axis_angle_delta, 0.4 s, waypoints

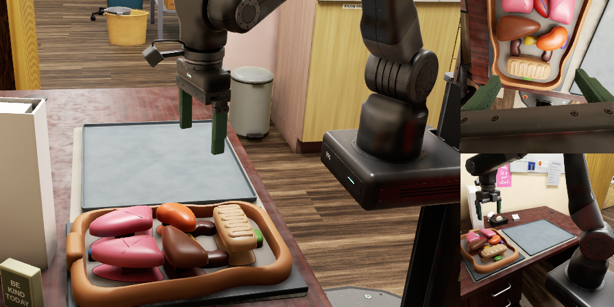R 541 189 994, -1 0 -100, 26 -97 0, 110. Camera 750 1120 1401, -25 -87 -42, -97 25 5

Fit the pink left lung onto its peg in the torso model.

done
